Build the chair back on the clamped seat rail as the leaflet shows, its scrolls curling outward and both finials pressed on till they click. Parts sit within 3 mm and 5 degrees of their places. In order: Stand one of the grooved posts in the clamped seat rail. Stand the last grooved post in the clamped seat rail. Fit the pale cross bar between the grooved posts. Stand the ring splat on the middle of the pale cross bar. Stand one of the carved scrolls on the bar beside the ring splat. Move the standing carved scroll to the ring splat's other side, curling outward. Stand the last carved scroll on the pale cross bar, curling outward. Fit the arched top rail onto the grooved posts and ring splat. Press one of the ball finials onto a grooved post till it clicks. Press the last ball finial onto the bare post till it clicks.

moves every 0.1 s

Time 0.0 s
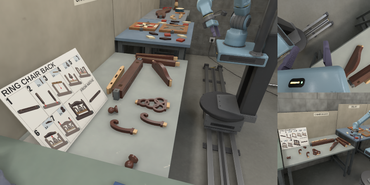C532 R616581542534580451438480424072e651483594

hold
B500502500
B500507500
B500514500
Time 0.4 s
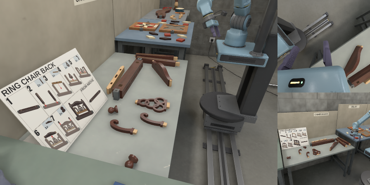C532 R616581541534580451438480424072e651483593

B500522500
B500530500
B500536501
B500542501
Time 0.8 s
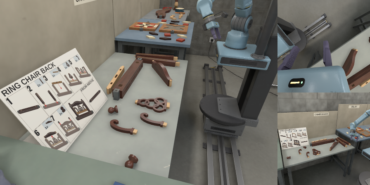C532 R612581527534580451438480424072e647483581

B500547500
B500552500
B500556501
B500560501
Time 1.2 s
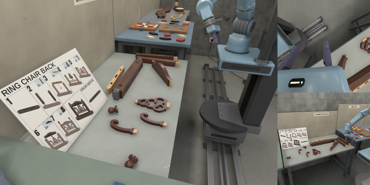C532 R606581505534580451438480424072e641483560

B500564500
B500567500
B500569501
B500569501
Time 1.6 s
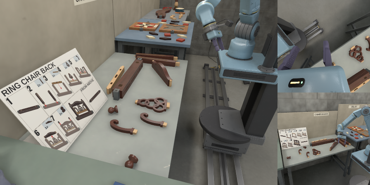C532 R598581477534580451438480424072e634483532

B500570501
B500571501
B500568501
B500567500
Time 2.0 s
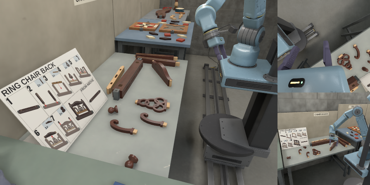C532 R591581451534580451438480424072e626483503

B500563500
B500559500
B500555501
B501551501
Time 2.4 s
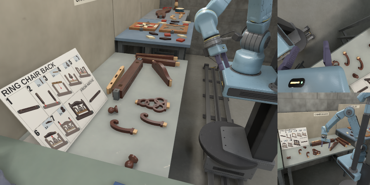C532 R583581423535580451438480424072e619483478

B501547501
B500540500
B500533500
B500526500
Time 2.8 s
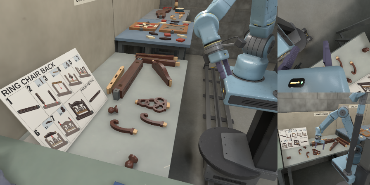C532 R578581407535580451438480424072e613483460

B500520500
B500514500
hold
hold
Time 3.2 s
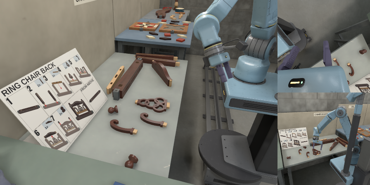C532 R577581402535580451439480424072e612483454

hold
hold
hold
hold
R498500508503503499482
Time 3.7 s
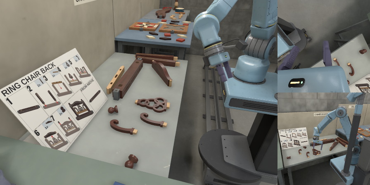C532 R577581402535580451438480424072e612483454

R495501518506507499500
R493503529508512499500
R492505537511516498500
R491506547513520497500
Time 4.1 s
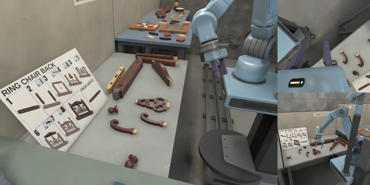C532 R574582414529585456426490433054e614481458

R490507553514523498500
R489508556514525498500
R489508557514525499500
R490509558513526499500
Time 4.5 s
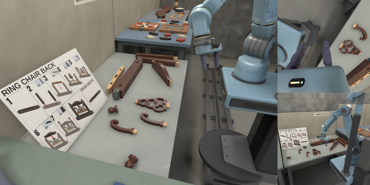C532 R570585437517593466407503463054e617479463

R490510558512527499500
R490511558512527500500
R490512559511527500500e493502501
R491512558509526500500
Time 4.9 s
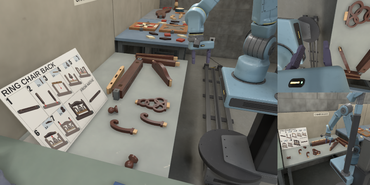C532 R565590462505597477400506503054e616479466

R489513559508526500500
R490514559508526500500
R491514558507526499500
R491515558506526499500
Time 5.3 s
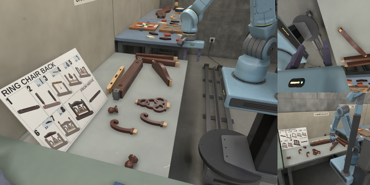C532 R561595484499599487407504537054e606482467

R491516559505525499500
R491516557504524498500
R492517558503525498500
R492517557502524497500
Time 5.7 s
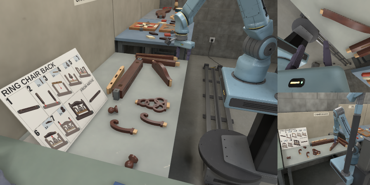C532 R557603513499600494432503573054e590491472

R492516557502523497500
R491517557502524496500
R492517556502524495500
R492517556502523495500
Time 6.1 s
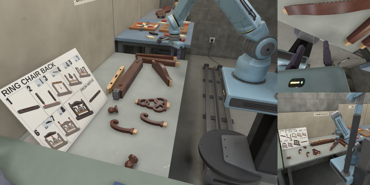C532 R553609535503600496458504591054e573504483

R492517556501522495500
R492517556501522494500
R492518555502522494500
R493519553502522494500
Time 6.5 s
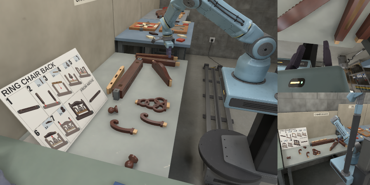C532 R549618562511599496496504600054e561523498

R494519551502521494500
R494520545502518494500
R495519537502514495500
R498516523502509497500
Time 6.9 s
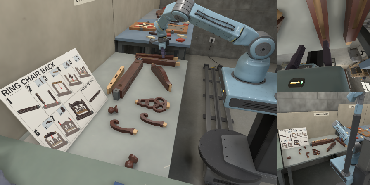C532 R547626581519598494523501597054e556541513

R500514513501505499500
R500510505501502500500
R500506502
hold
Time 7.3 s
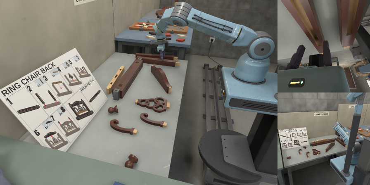C532 R547631585520598495528499596054e555546516

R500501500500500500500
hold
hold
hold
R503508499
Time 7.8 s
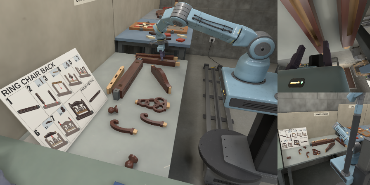C532 R547631585520598495528499596054e555546517

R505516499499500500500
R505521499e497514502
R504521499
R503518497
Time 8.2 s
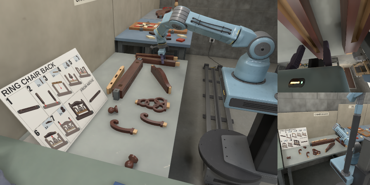C532 R549639584520598494528500596054e554551517

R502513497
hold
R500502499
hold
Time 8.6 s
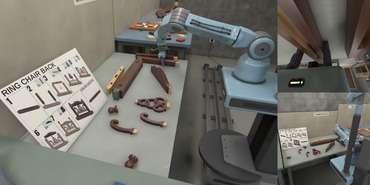C532 R549643584520598494528500596054e554553517

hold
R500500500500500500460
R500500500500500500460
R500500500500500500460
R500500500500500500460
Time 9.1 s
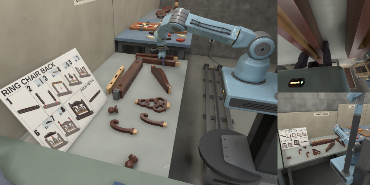C532 R549643584520598494528500596036e554553517

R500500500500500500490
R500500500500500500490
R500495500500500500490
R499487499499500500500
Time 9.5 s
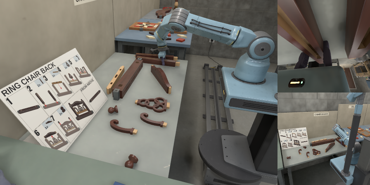C532 R549642584520598494528500596036e554553517

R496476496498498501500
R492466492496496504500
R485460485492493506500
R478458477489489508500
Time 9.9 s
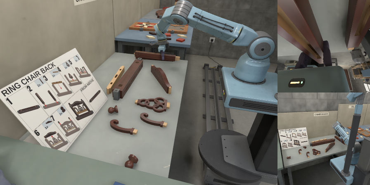C532 R546629580516598488522508597036e556542516

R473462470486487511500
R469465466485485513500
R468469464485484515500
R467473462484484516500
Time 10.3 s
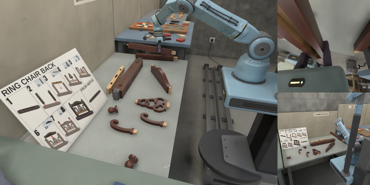C532 R533615566504595471497530595036e562528515

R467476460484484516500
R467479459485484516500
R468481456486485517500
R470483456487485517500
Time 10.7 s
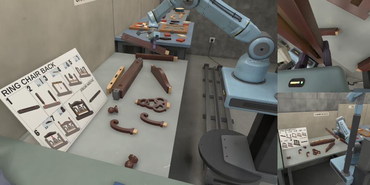C532 R520605548492586450467545583036e566522516

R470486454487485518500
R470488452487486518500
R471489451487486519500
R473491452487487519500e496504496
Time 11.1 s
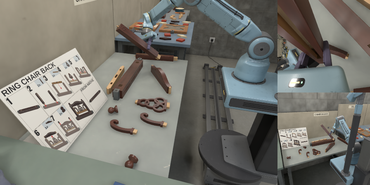C532 R509600530485574434442547566036e567520515

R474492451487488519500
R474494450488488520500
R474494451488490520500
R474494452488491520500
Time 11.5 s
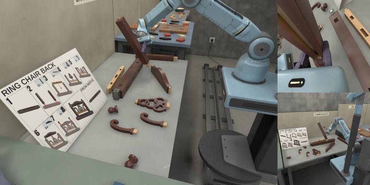C532 R496597506479552417417535543036e564523513

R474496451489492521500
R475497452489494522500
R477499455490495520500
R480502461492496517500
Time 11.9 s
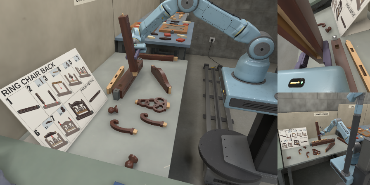C532 R487595487475533409406515531036e560530511

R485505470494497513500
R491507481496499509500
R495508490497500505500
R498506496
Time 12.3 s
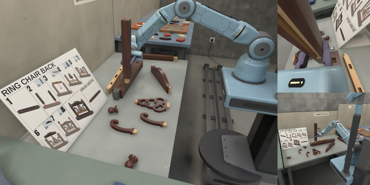C532 R481598475473520406404500527036e557536510

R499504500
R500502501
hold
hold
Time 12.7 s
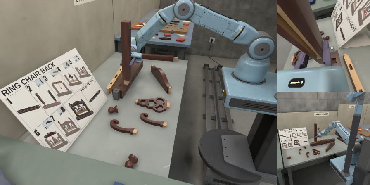C532 R481600475473520406404500527036e556537510

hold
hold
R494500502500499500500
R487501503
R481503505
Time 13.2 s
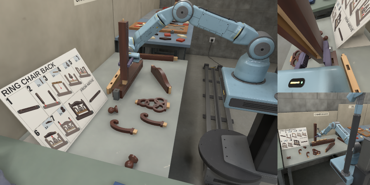C532 R477600476474520405404500526036e555540510

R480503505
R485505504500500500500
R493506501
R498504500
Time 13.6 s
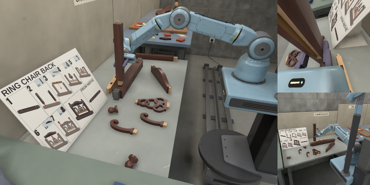C532 R472602478474520406404500526036e553549510

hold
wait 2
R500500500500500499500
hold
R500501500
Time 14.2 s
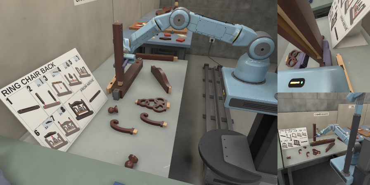C532 R472603478474521406404501526036e552549510

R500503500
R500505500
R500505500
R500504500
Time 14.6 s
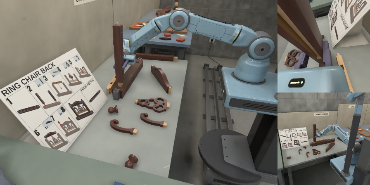C532 R472605478474521406404501526036e552551510

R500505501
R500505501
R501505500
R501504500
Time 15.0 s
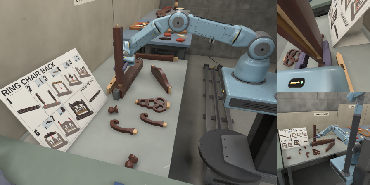C532 R472607478474520406404501526036e552552510

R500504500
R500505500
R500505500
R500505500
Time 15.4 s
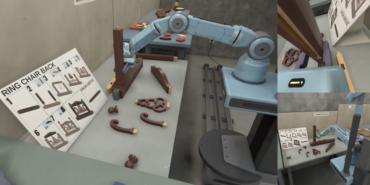C532 R472609478474521406404501526036e551554510

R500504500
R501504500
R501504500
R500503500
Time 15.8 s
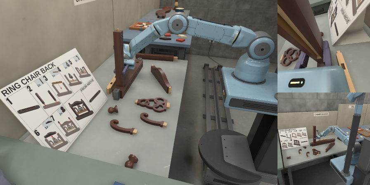C532 R472611478474520406404501527036e551555511

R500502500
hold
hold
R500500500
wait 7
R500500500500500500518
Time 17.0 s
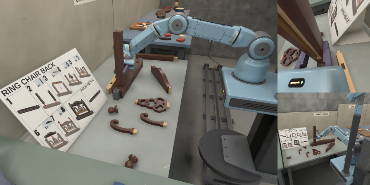C532 R472611478474520406404501526036e551555511

hold
hold
hold
hold
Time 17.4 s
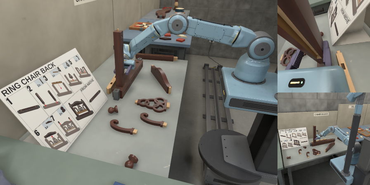C532 R472611478474520406404501526054e551555511

R499501501
R498502503
R501500512
R506496523
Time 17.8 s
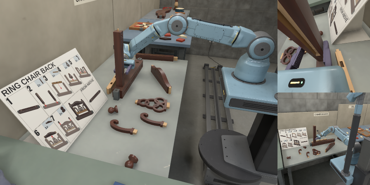C532 R471611480475520405404501526054e551557512

R511493535501501498500
R515493543503502497500
R517493550505503496500
R520494555507505493500
